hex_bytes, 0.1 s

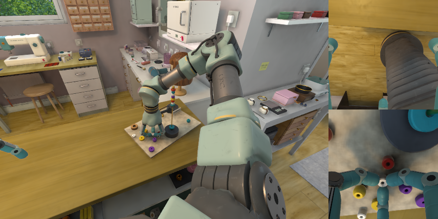R -53 519 507, 0 100 0, 3 0 -100, 13, tips 0 -15 133, 12 7 133, -13 7 133. L -362 272 139, 0 100 0, 55 0 84, 142, tips 0 82 147, 71 -41 147, -71 -41 147. Head -57 36. Camera 534, 0 59 81, 100 0 0

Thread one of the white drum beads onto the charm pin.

8017FB7F6800800800FFF80080080080080080080F7FD7F8800800800800800800000800800800800800800800800800800800
